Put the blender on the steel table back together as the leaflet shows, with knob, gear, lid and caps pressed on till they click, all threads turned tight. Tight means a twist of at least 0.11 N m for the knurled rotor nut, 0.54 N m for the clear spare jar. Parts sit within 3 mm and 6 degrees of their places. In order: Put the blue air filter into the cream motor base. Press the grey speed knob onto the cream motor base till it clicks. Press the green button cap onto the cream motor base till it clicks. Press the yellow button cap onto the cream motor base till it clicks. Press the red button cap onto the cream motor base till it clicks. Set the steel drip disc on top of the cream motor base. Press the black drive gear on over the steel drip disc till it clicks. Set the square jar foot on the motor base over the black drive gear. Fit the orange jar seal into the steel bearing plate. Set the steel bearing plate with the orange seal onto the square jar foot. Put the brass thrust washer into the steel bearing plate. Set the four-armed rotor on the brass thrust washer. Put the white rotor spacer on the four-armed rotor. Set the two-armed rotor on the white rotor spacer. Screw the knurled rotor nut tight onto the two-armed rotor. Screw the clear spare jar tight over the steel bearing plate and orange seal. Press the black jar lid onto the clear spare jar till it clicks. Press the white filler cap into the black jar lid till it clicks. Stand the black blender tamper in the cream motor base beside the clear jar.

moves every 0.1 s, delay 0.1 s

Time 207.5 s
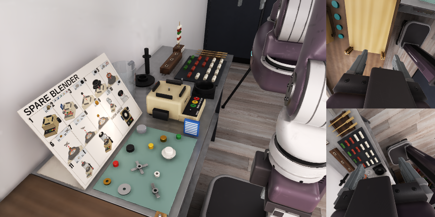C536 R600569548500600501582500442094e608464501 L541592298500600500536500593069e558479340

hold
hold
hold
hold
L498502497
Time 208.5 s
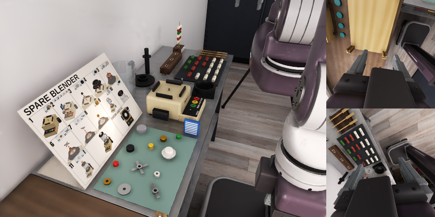C536 R599570547500600500582500443094e605464498 L542591297500600500535500594069e557479336

L498505517500502500500
L496509529500503500500
L495512540500504500500
L494514547500507500500
L494515550500508500500
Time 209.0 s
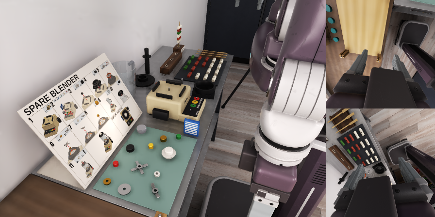C536 R599570547500600500582500443094e605464498 L540595308500600499539501592069e556478341

L494515550501510500500
L494515550501512500500
L494516550501514500500
L494516551501516501500
Re500499500 L494516551501518501500e483510524
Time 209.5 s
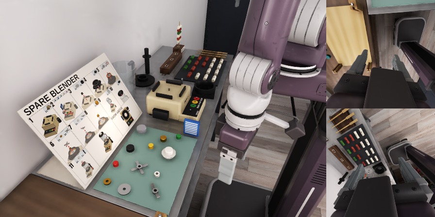C536 R599570548500600500582500443094e605464498 L536605339500600499559500581069e548480350

L494516550500521500500e476511525
Re500499502 L494515550500524500500e469512527
L493514549501526500500
L492515549501527501500
L494516549501529500500
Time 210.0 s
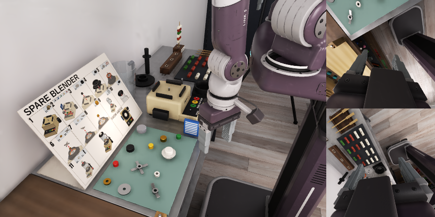C536 R599570548500600500582500443094e605463499 L533614366500600499587500548069e534486364

L494516550501530500500
L493516550502529501500
L493516549502527501500
L493516549501525500500
L493516550501523500500
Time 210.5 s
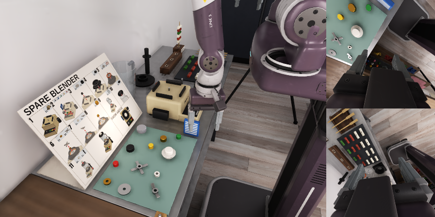C536 R599570548500600500582500443094e605463499 L530623394500600499600500498069e526495393

L492515549502520500500
L493514546502517500500
L493513541501514500500
L495510531501509500500
Re500501500 L496506520501505500500e498507517
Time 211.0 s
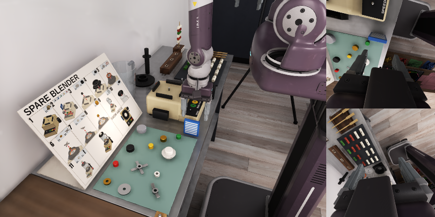C536 R599570548500600500582500443094e605463499 L526631419500600499594499466069e529504415

L497503509e497503509
Le499501502
hold
hold
hold
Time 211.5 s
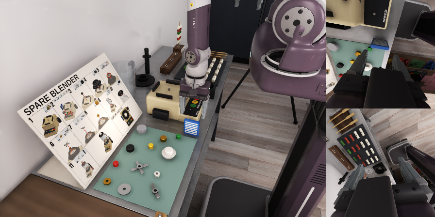C536 R599570548500600500582500443094e605464498 L526632422500600500593500464069e529505420

hold
hold
L500499498
hold
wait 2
L500508500
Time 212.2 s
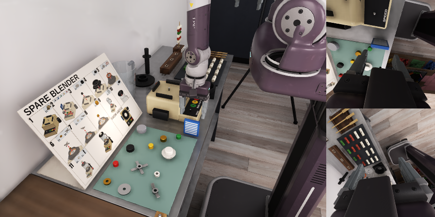C536 R599570548500600500582500443094e605464498 L525632422500600500593500464069e529505419

L500517502
L500522502
L499523501
L500520500501499501500
L500516499
